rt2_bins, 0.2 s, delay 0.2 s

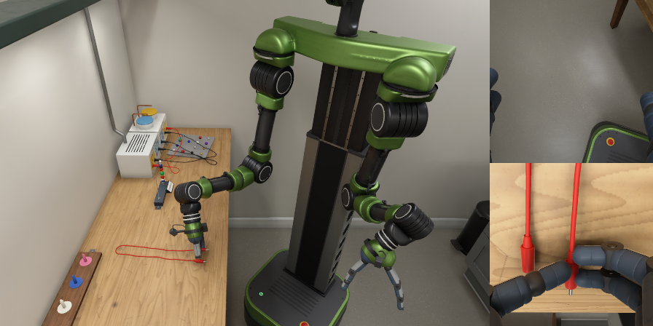R 495 -196 13, -9 8 -99, -67 -74 0, 1, tips 0 -9 126, 12 9 129, -12 9 130. L 362 361 152, 47 25 -85, 22 -96 -16, 126, tips 0 75 145, 12 -74 147, -12 -74 147. Base. Camera 1005 406 961, -64 -51 -58, -64 77 3

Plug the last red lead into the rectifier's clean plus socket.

0 128 128 128 128 128 128 255 128 128 128 128 128 128 128 128 128 128 128 128 128 128 128 0 128 128 128 128 128 128 128 128 128 128 128 128
